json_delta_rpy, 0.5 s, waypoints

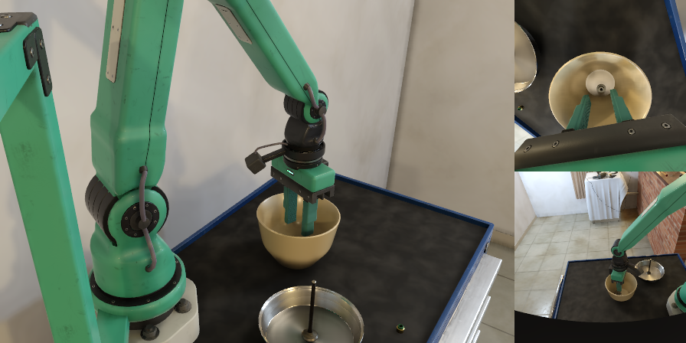R 269 126 77, 0 0 -100, -43 90 0, 36. Camera 72 -578 573, 15 87 -48, 99 -17 1

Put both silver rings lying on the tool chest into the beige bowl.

{"arm": {"position": {"x": -0.8, "y": 0.4, "z": 100.2}, "rotation": {"roll": 0.0, "pitch": 0.1, "yaw": 0.0}, "grip": 0.34}}
